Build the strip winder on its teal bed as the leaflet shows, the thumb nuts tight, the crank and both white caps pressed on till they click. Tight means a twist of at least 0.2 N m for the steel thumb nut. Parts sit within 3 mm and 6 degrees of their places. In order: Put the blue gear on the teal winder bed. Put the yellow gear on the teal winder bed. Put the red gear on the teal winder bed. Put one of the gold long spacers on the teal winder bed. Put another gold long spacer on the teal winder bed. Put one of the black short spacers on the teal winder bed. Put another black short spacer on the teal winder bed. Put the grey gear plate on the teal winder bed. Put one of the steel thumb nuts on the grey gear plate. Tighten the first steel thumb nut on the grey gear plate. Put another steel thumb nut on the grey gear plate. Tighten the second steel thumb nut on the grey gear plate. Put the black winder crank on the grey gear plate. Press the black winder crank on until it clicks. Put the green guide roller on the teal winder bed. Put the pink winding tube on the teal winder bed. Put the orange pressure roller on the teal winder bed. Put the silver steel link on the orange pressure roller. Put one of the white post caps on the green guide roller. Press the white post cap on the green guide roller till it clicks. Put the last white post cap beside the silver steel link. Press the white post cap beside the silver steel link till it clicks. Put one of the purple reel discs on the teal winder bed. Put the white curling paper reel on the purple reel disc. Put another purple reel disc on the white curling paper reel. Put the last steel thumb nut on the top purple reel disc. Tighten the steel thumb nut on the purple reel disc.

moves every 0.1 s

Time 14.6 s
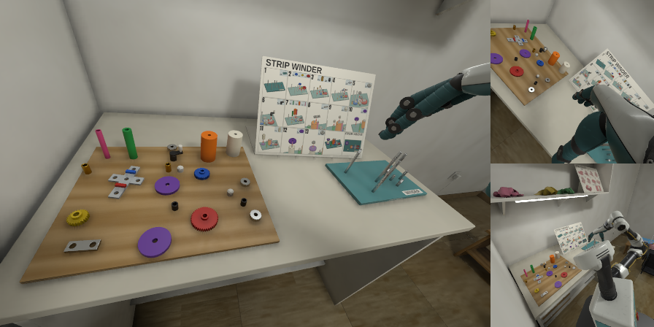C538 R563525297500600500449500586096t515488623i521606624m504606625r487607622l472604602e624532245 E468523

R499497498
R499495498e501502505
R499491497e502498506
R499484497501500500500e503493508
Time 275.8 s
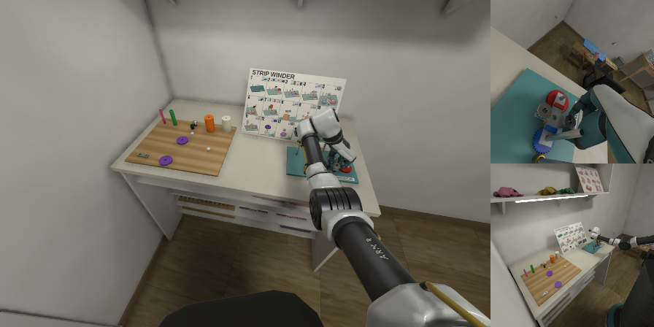C546 R591637379500600500596500472010t515529624i515564625m507544563r490542556l478541551e550597307 E492543

R499497499500491500500t500499500i500502500m500499501l500499501
R500497500500477500500t500496500i500503500r500499500
R500497499500464500500i500503500
R499497498500454500500
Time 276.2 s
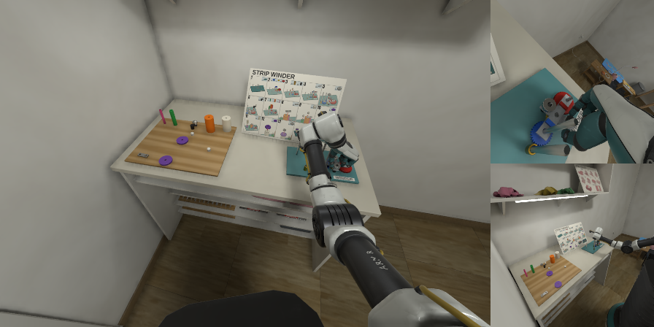C546 R591636380499600500600501510015t514526625i515568625m507543564r490540557l478540552e553606301 E492543

R499498498500448500500t500498500i500501500m500500502r500500502l501500501
R500498498500445499500m500500506l500500503
R500498499501443500500m500500506r500501505l500499503
R499498499501443500500m500500506r500500504l501499506
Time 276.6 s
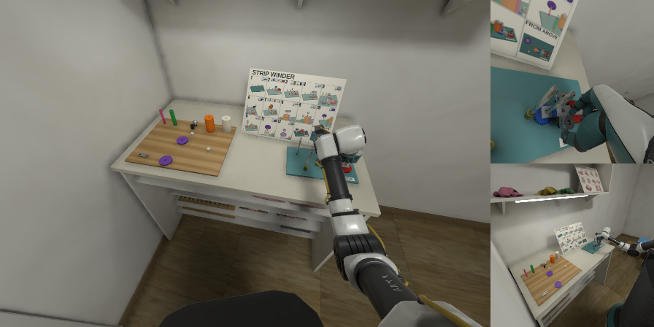C546 R591636380500600500563500578017t514524624i515569625m507543570r491541560l478540555e565616287 E492543

R499498499500444501500t501500500m500500505l501499504
R499499499500444501500m500500502r500500502l501500504
R499499499500445501500m500500502r500500502l500500502
R499499499501457501500m500501501
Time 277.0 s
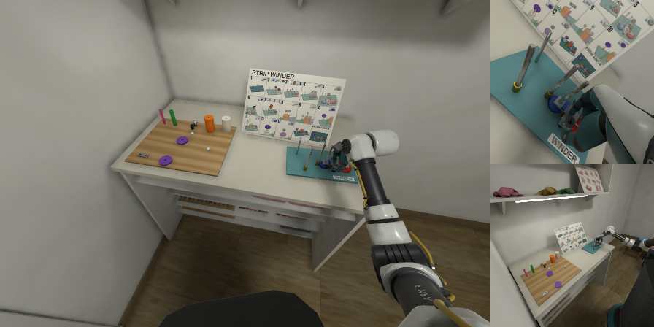C546 R591637380501600499489501599017t515524625i515569625m507543573r491540564l479539559e582612280 E492543

R499498499501479502500r499500502
Rr499500502
hold
R500498499500500500500r500500501
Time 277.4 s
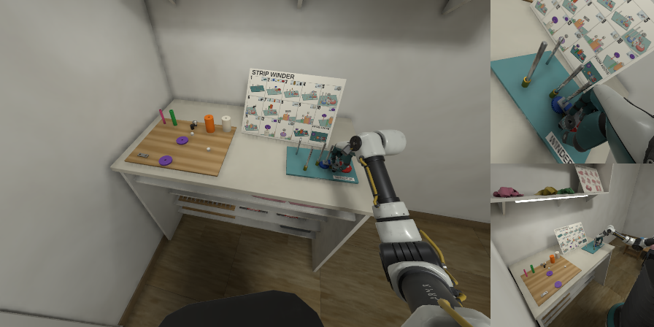C546 R590637380500600500479500598017t515524625i515569625m507544574r490540566l479539560e586610280 E492543

hold
hold
R499498499500501500500t500506500i500495500
R499498499500502500500
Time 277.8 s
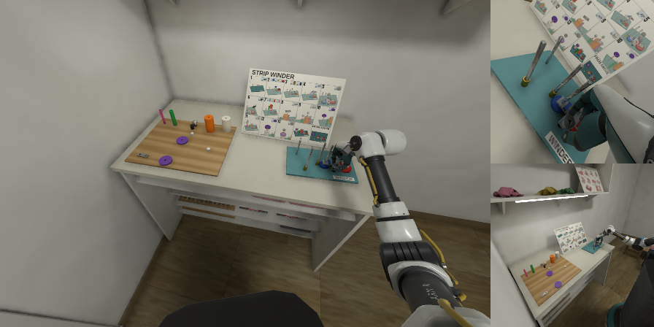C546 R591637380500600500479500598014t515527625i515567625m507544574r490540566l479539560e586610280 E492543

R499498499500503500500i500495500
R499498499500506500500t500502499i500498499
R499499499500523500500t501508498i501492498m500500499r500500499l500500499
R499500499500542500500t501514496i502486496m500500497r500500497l501500497
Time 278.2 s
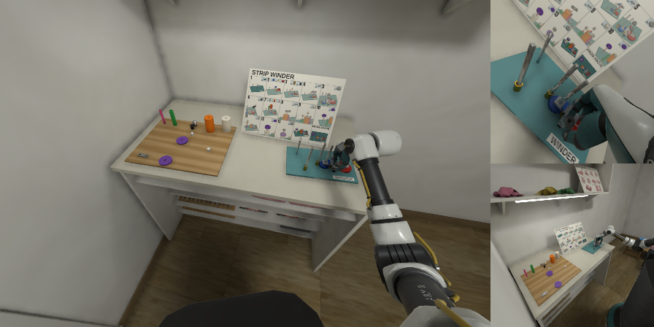C546 R591637380499600500502500600011t514528624i515564625m507544573r490540565l479539559e584612280 E492543

R498499499500553499500t502516495i502485495
R498498499500556499500t503518495i502485495m500500497r500500497
R498498500500557499500t504517495m500500497r500500497l501500497
R498498500500557499500m500500497
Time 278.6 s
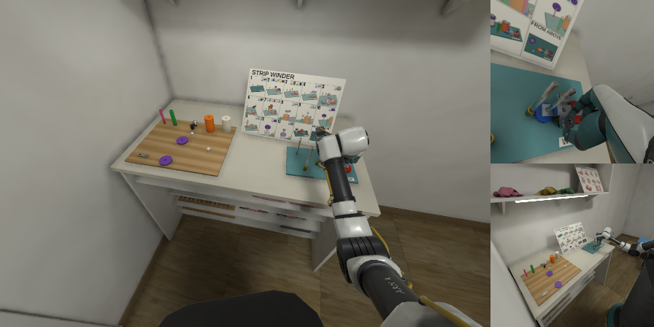C546 R591637380499600500573501568010t513529624i515563625m507544569r490540561l479539556e566617286 E492543

R498498500500557499500t505517495m500500497r500500497
R498498500500556499500m500500497r500501497l500500498
R498498500500552499500
R499498500499547500500t506517495m500500497r500501498l500501498
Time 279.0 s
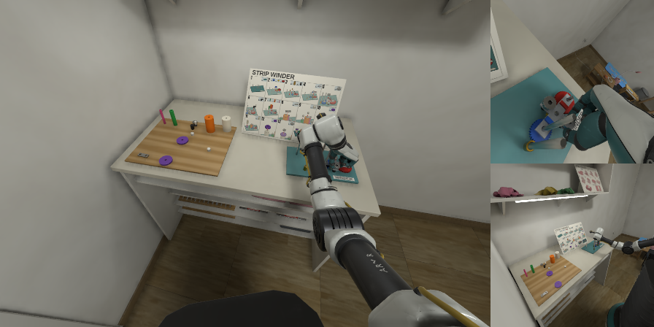C546 R591637380500600500600500499010t513529624i515564625m507544566r490541558l479539553e553607300 E492543

R499497500499538500500
R499497500500522499500m500501497r500501498
Rl500501499
hold
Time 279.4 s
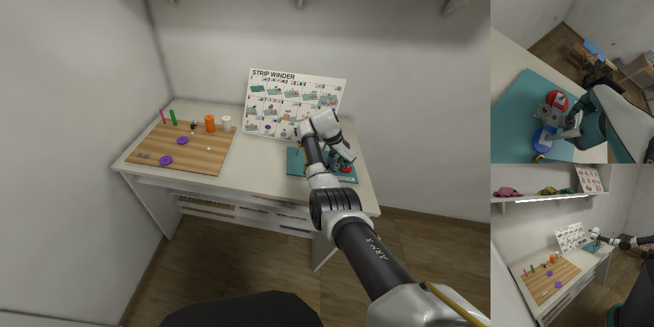C546 R591637379500600500596500472011t513529624i515564625m507545563r490542557l479541552e550598308 E492543

Rt506517495r499501499
Rt504511497i502490497
R500498500500498500500t501503500i501498500r500500501
R500497500500492500500t500498500i500501500r501499500
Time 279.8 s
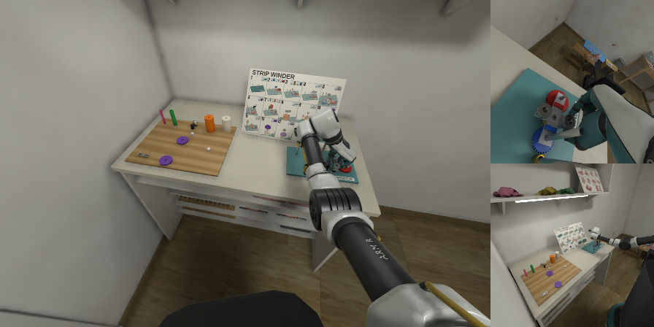C546 R591637380500600500597500474012t513528624i515565625m507545563r490542557l478541551e550598308 E492543

R500497500500478500500t500497500i500503500
R500497500500464500500
R499497499500455500500
R499497498500450500500
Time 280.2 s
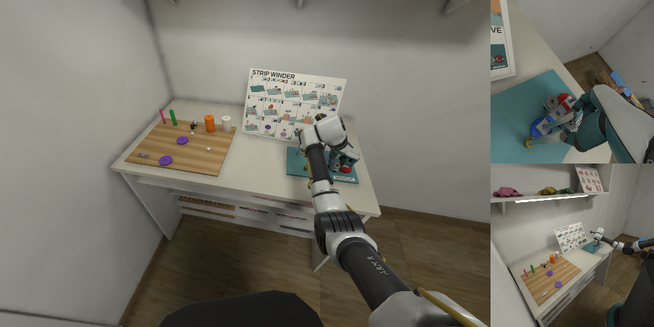C546 R591636380500600500597500526016t513526624i515567625m507545563r491541556l478541551e554609298 E492543

R499497498500445500500t501499500m500499504r499500503l500499502
R500498498500444501500i500501500m500499507r499499503l501497503
R500498499501443501500m499498507r499501505l500499505
R499498499501443501500m499500506r500499505
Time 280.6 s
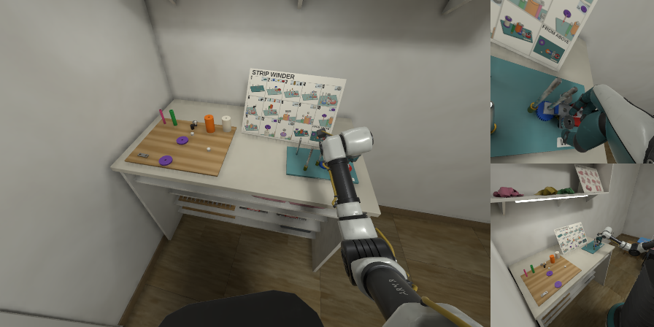C546 R591636380500600499548500588016t514525624i515568625m507543570r490541561l479539555e569617285 E492543

R499498499501443501500t501500500m499500505l500500502
R499499499500445501500m500500502r500499503l500500502
R499499499501456501500m500500502r500500502
R499498500501476501500r500500502l501500502
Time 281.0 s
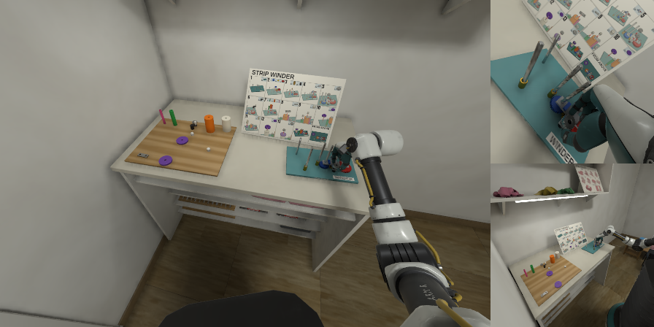C546 R590637380501600500481500598016t515525624i515569625m506543573r490540565l478539558e585611280 E492543

Rr500500502
Rl501500501
Rl500500501
Rt500504500i500496500
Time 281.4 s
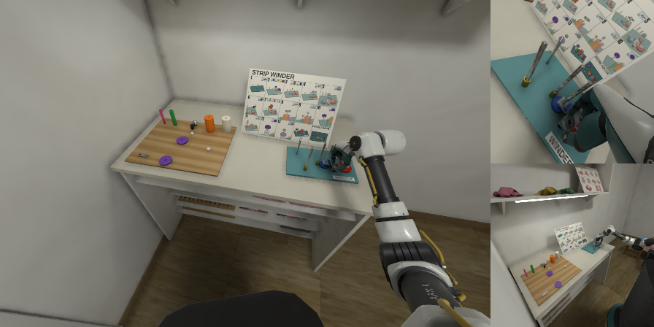C546 R591637380500600500478500598016t515525624i515569625m506543573r490540566l479539559e586610280 E492543

R500499499500502500500
R500498499500503500500t500504500
R499498499t500499500i500496500m500500501
R499498499500512500500i500496500
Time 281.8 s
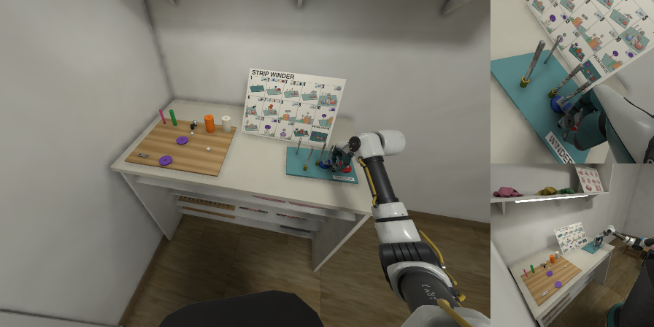C546 R591637380500600500482500598013t515527624i516565626m506543574r490540566l479539560e586610280 E492543

R499499499500531500500t500502500i500499500
R499499498500547500500t501509498i501493498m500500499r500500498l500500499
R498499498500555500500t501516496i502487495m500500497r500500497l501500497
R498498499500557500500t502517495i502483494
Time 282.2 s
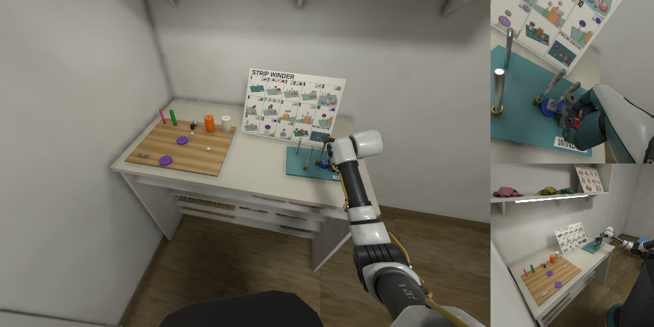C546 R591637380499600500547500588010t513529624i516564625m506543572r490540564l479539558e574616282 E492543

R498498500500557499500t503517495m500500497r500500497l501501497
R498497500499557499500m500500497r500500497l501500497
R498497500499557499500t505517495m500500497
R499497500500556499500m500500497r500500497l500500498
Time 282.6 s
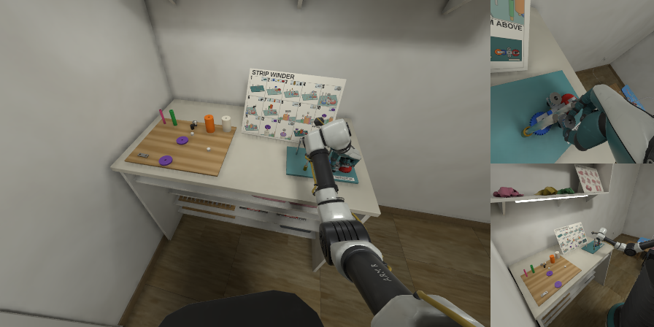C546 R591637380499600500597501526010t513529624i515563625m506543569r490540561l479539555e557613294 E492543

R499497500500551499500
R499497500500545499500m500500497r500501497l500500498
R499497499499531499500
R499496499499515500500t506517495m500500497r500501498l500501498
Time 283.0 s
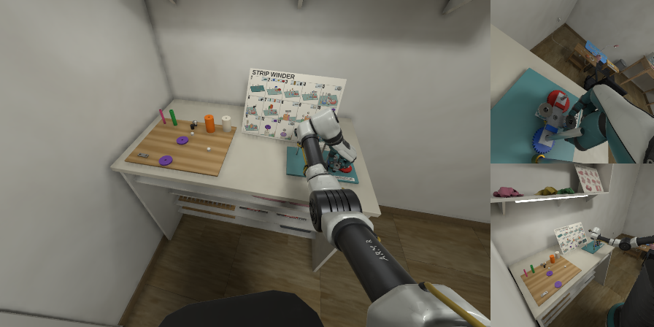C546 R591637379500600500596500472010t513529624i515563625m506543566r490540558l479539553e550598307 E492543

hold
hold
R499497499500498500500t503511497i502490497m500501499
R499497500500494500500t500503499i500498499m500500501
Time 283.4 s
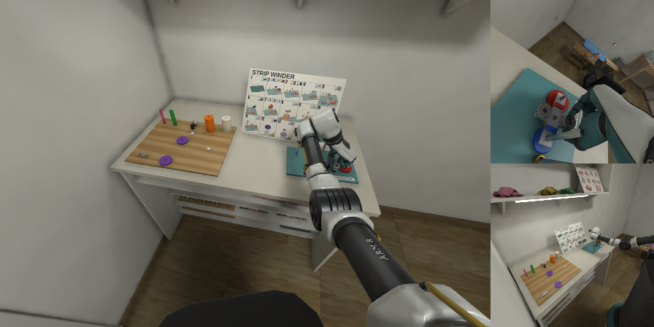C546 R591637379500600500596500473011t515529624i515564625m507544564r490541557l478541552e550598307 E492543

R499496500500480500500t499498500i500501500l500499500
R499495499500466500500t500497500i500502500
R500496498500458500500
R500497498500451500500
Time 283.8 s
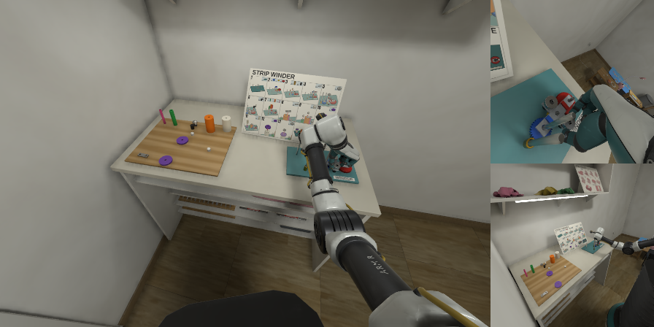C546 R591636379499600500598501522014t514526624i515567625m507543565r490541557l478540552e554608299 E492543

R500498499500446500500t500499500r500500501l500500501
R499498499501443500500i500501500m500500503r500500502l500500503
R499498499501443500500m500500505r500498503l501500503
R499498499501443500500i500502500m500500506r500499505l501498503
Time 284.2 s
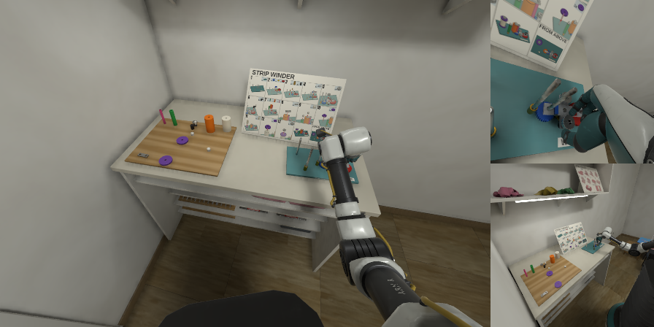C546 R591636380500600500551500586015t514525624i515568625m507543569r491540560l478540554e568617285 E492543

R499498499500444501500t501499500m500500505l501500504
R499499499500445501500m500500502
R499499499501453501500m500500502r500500502l500501503
R500499499501472501500m500500502r500500502l500500502
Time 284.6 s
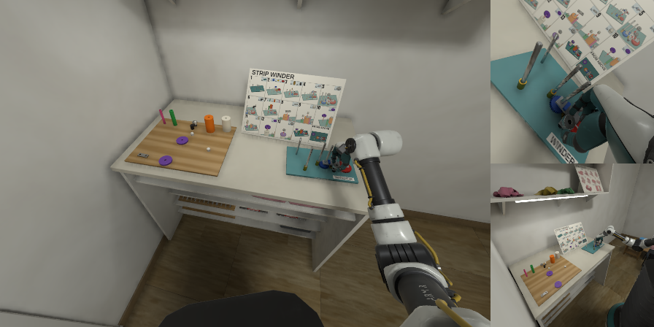C546 R590637380501600500482500598017t515525624i515569625m507543572r491540564l479539558e584611280 E492543

hold
Rr500500502
R499498499500500501500r500501501
hold
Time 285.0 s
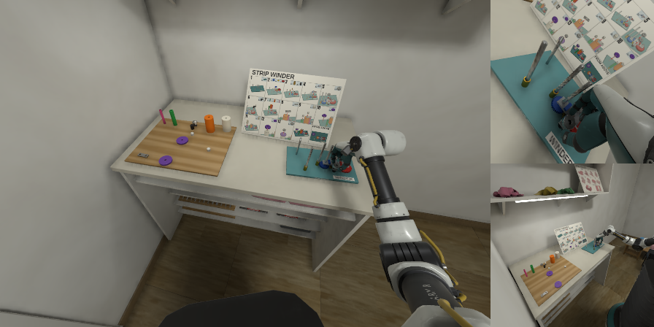C546 R591637380500600500478500598017t515525624i515569625m507543574r491540566l479539559e586610280 E492543

hold
R500498499500501500500t500504500i500496500
R499498499500502500500
R499498499500503500500
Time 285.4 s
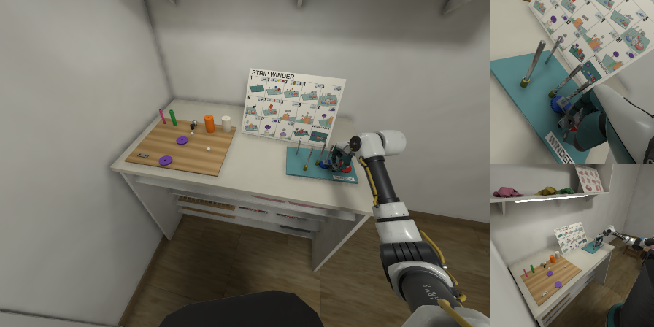C546 R591637380500600500480500598013t515527624i515566625m507543574r491540566l479539559e586610280 E492543

R499499499500506500500t500498500i500496500
R499499499500523500500
R499499499500542500500t500499500i500501500
R499499498500553499500t501507499i501495498
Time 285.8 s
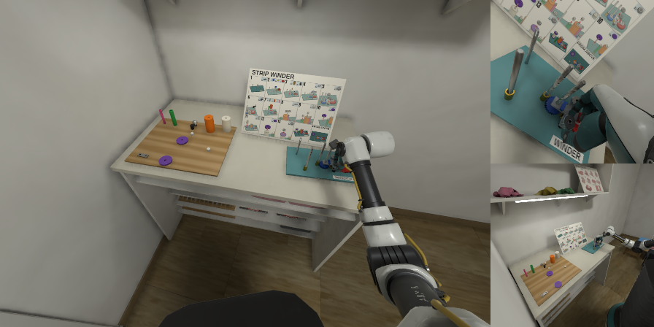C546 R591637380499600500521500598014t515525624i515565625m507543574r491540566l479539559e580614280 E492543

R499498499499556499500t501513497i501489496m500500497r499500497l500500498
R498498499499557499500t501517496i502484495l501500497
R499497499500558499500m500500497r500500497
R499497499500557499500m500500497r500500497l501501497
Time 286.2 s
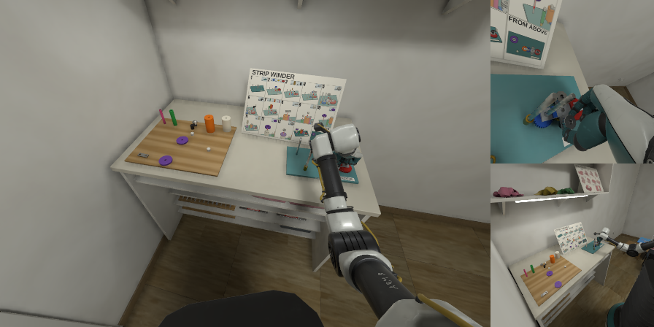C546 R591637380499600500586501552010t514528624i515563625m507543571r490540562l479539556e562616289 E492543

R499497499499556499500t503515496m500500497
R499497499499551499500m500500497r500500497l500500498
R499497499500546499500m500500497r500501497l500500498
R499497499500539499500
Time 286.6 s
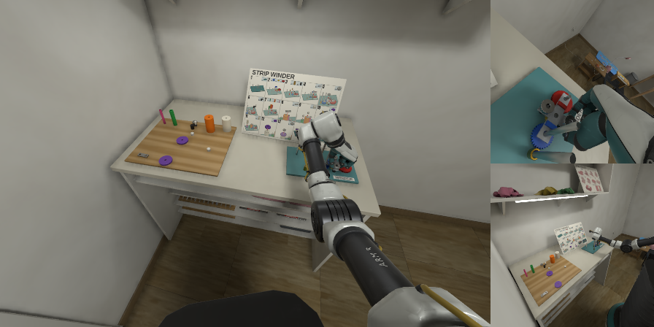C546 R591637380500600501599500484010t513529624i515563625m507543567r490541559l479540554e552603303 E492543

R499497499500522499500t504515496m500500497r500501497l500501498
hold
R499497499499501500500
Rm500501498r499501499l500501499
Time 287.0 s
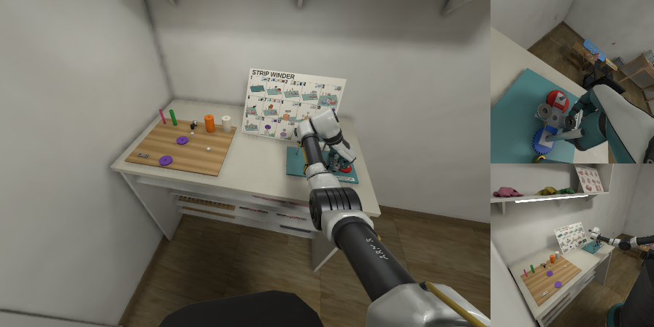C546 R591637379500600500596500472010t514529624i515563625m507543564r490541557l478541552e550598308 E492543

hold
R499497499500500500500t502510497i501491497m500501499r500501500
R499497499500498500500t500502500i500498500m500499501r501500500l500499500
R499497499500492500500t500498500i500501500m500499501r501499500l500499501
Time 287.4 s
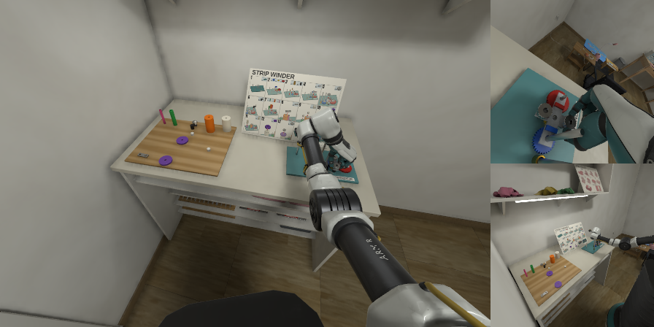C546 R591637379500600500597500474012t514528624i515564625m507544564r490542556l478541551e550598307 E492543

R499496499500478500500t500497500i500502500m500499501
R499496499500465500500
R499496499500456500500
R499497499500449500500
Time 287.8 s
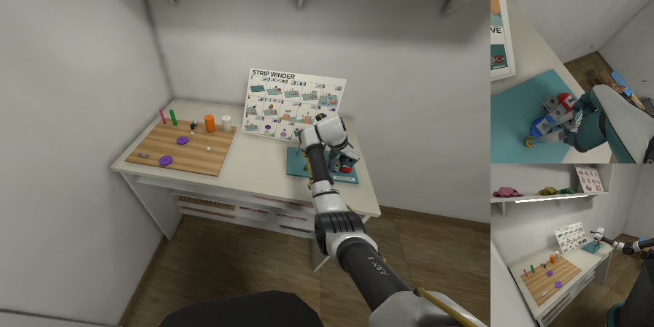C546 R591636380499600500597501526015t514526624i515566625m507543564r491541556l478541552e554609298 E492543

R500498498500445500500
R500498498500444500500
R499498499501443500500
R499498499501443500500i500501500m500500504r499500503l501500502
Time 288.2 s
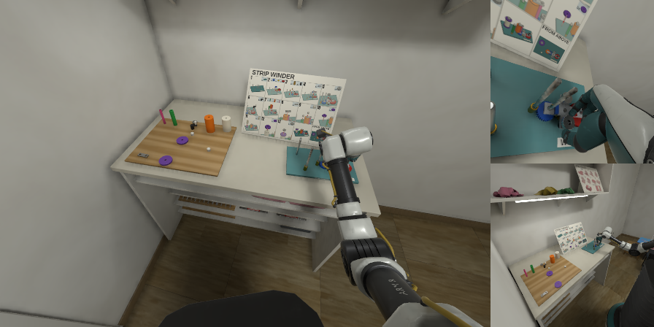C546 R591636380500600500548500588015t514525624i515566625m507543564r491541557l478541552e569617285 E492543

R499499499500443501500t501499500i500502500m500500506r499499504l500500503
R499500499500445501500m499500506l500500503
R500500499501455501500m499500502r500501504l500500503
R500499499501477502500m500500502r500500504
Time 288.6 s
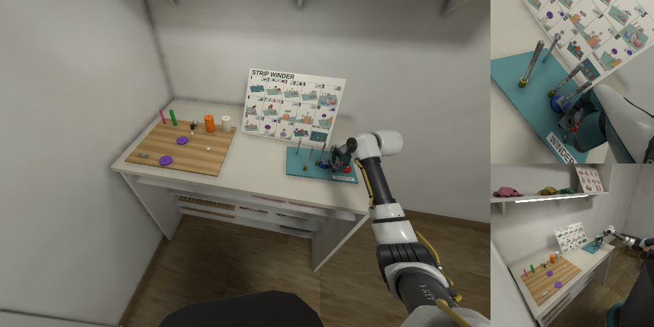C546 R591637380501600500481500598016t515525624i515568625m506543570r490541562l478540556e584611280 E492543

Rm500500502r500500504
R499498499500499501500i500501500r500500502l500500502
Rm500500502r500500502
Rm500500502
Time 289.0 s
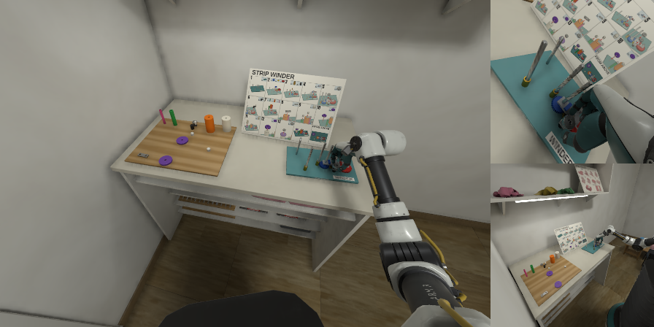C546 R591637380500600500478500598017t515525624i515569625m506543572r490541565l478540558e586610280 E492543

R500498499500501500500t501504500i500497500m500501502l501499502
R499498499500502500500
R499498499500502500500i500497500l501499501
R499499499500502500500t500498500i500497500
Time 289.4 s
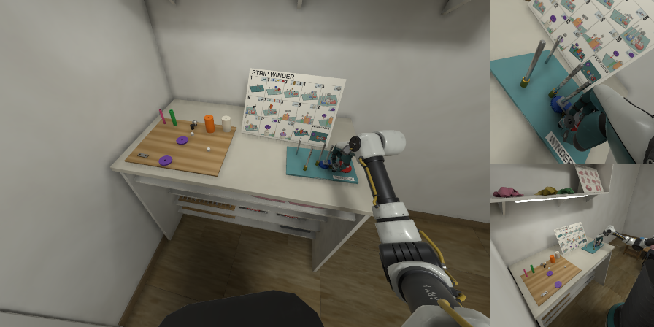C546 R591637380500600500480500598013t515527624i515567625m506543574r490540566l479539560e586610280 E492543

R499499499500512500500i500497500
R499499499500531500500i500497500
R498499498500547499500i500499500
R498498499500554499500t500505499i500496499l500500499
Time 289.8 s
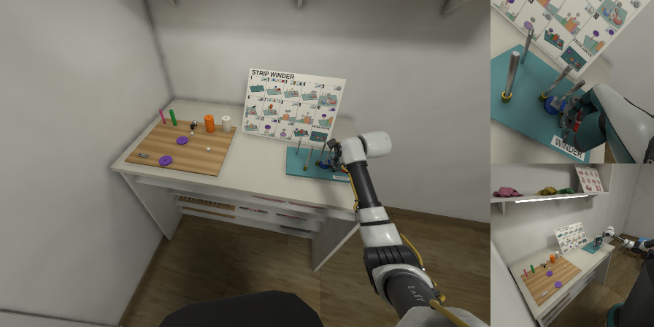C546 R591637380499600500529500596015t515525624i515565625m506543574r490540566l479539560e579615280 E492543

R499497499500558499500t501512498i501490497m500500497r500500497l500500497
R500498499499557499500t501517496i502484495l501500497
R499498499499557499500t502515496m500500497r500500497
R499498499499557499500t503516496i502485495m500500497r500500497l501501498
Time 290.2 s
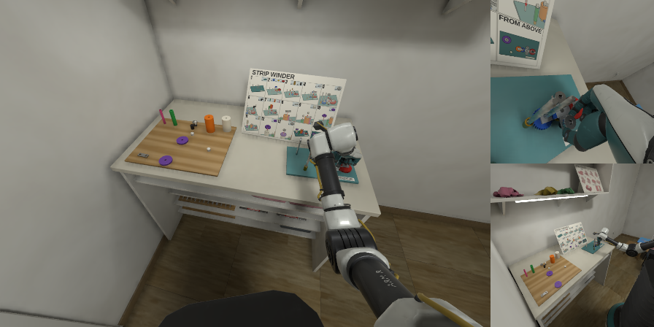C546 R591637380499600500589501545010t513528624i515563625m507544571r490540563l479539557e561615290 E492543

R499497499500555499500m500500497l500500498
R499497499500550499500m500500497r500500497l500500498
R499497499499545499500m500500497r500500497l500500498
R499497499499533499500
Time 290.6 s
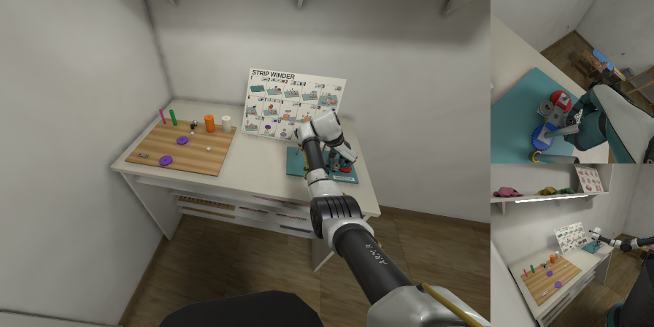C546 R591637380500600500598500478010t513529624i515563625m507544567r490540559l479540554e551602305 E492543

R499497498500516500500m500500497r500501497l500501498
R499497499500504500500
R499497499t504515496m500500497l500501498
Rt504510497i502490497m500501498r500501499
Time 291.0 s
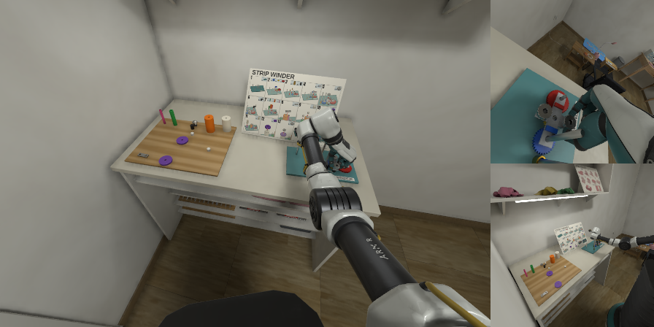C546 R591637380500600500596500471010t514528624i515563625m507544564r490541557l478541552e550597308 E492543

Rt504511497i502489497
R499497499500499500500t502506499i501495499
R499497499500497500500t499500500i499500500m500499501r500499500l500500501
R499497500500486500500t499498500i499502500
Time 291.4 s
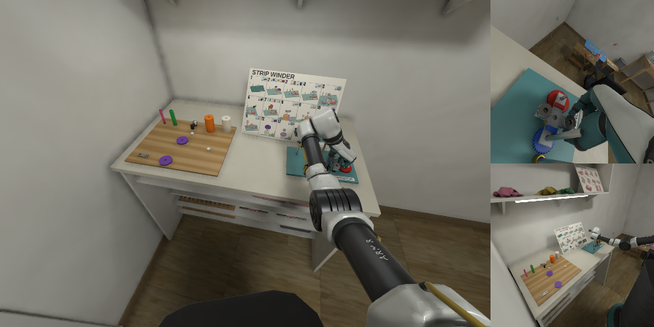C546 R591637380500600500597500475012t513527624i515565625m507544564r490541557l478541552e550598307 E492543

R499496499500471500500t500497500i500502500
R499495498500461500500
R499496498500453500500
R500498499500447499500
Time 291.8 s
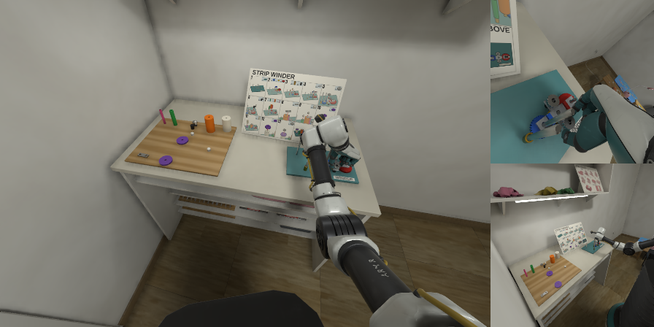C546 R591636380499600500594501533015t514525624i515567625m507544564r490541557l478541552e555610297 E492543

R500499499500444499500
R500498499500443500500m500500502r500500502l500499501
R499497499501444501500t501500500i500501500m500500506r500501504l501499504
R499498499501444501500i500502500r500500505l500500503
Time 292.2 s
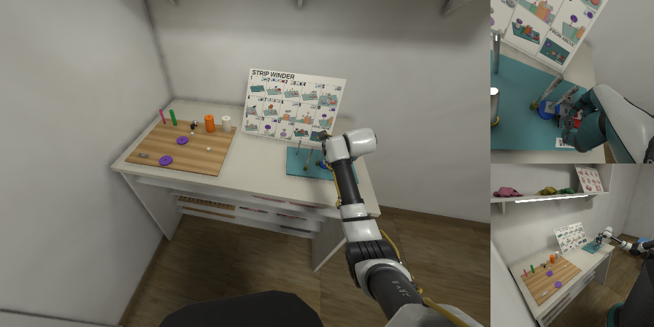C546 R591636380500600499549500587016t514525624i515567625m507543566r491541559l478540553e571616284 E492543

R499500499500445501500m500500503l500499503
R500500499500446501500m499500502l500500502
R500500499501463501500m499500502r500500502
R500498499501484501500l501500502
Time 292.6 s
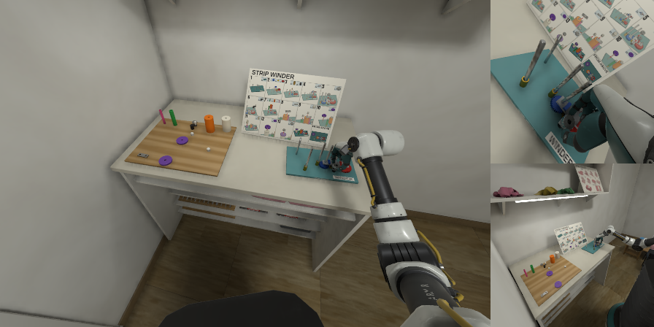C546 R591637380501600500479500598016t515525624i515569625m506543571r491541563l478540557e585610280 E492543

Rm500500502r500500502l500500502
Rm500500502r499500502
Rt501503500i500497500m500500503r499500502l500499502
R500499499500501501500t501504500i500496500r500500502
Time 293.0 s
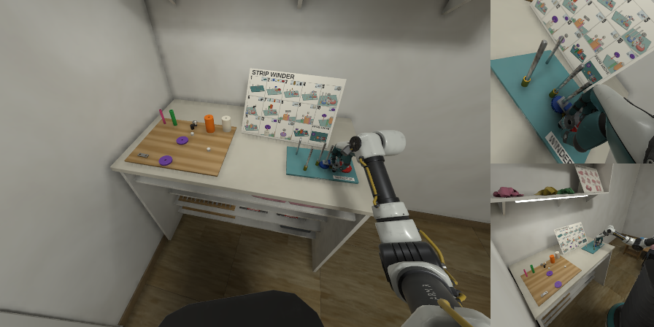C546 R591637380500600500479500598015t515526624i516568625m506543573r490540565l478539559e586610280 E492543

R499499499500502500500i499496500
R499499499500502500500t500499500i500495500
R498498499500504500500i500495500
R499499499500519500500t500501500i500498500
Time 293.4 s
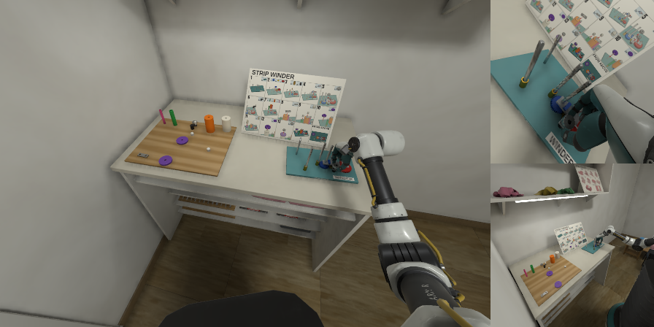C546 R591637380500600500485500599013t515526624i515564626m506543574r490540566l478539560e585610280 E492543

R499499498500539500500t501508499i501493498m500500499r500500499l501500499
R499499498500551500500t501515497i502487496m500500497r500500497l501500497
R499498499500556500500t502517495i503483494
R499498499499557499500m500500497r500500497l501500497
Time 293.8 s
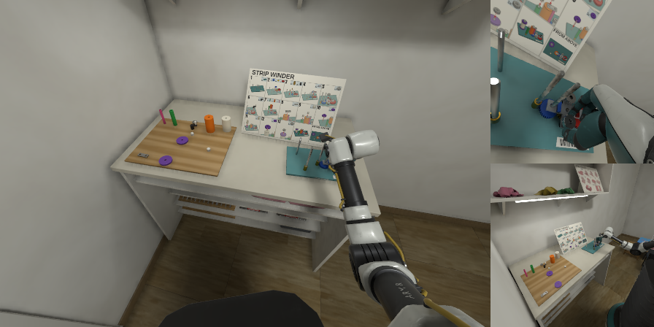C546 R591638380499600500555501584010t514529624i516564625m506543571r490540563l479539557e572617282 E492543

R499498499499558499500t502517495i502482494m500500497r500500497l501500497
R498497499500557499500m500500497
R498497499500557499500t503517495m500500497r500500497l500500498
R499497499499553499500m500500497r500500497l500500498
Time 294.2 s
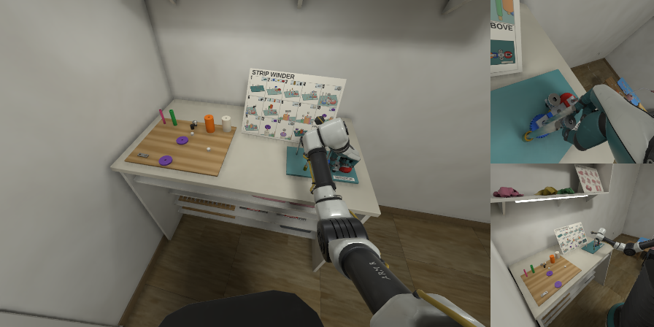C546 R591638379499600501598501518010t514529624i515563625m506543568r491540560l479539554e556612295 E492543

R499497499499548499500
R499497499499541499500m500500497r499501497l500501498
R498497499500525500500
R499497499500509500500
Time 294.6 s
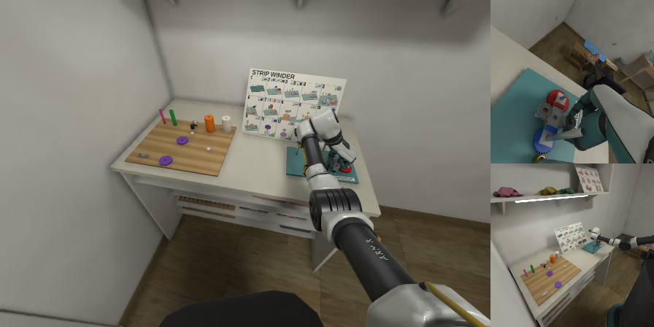C546 R591638379500600501596500471010t514529624i515564625m506543565r490541557l479540552e550598307 E492543

R499497499i503483494m500501498r500501499l500501499
hold
Rt502512497i502487496
R499497499500498500500t500503499i500496499m500499501
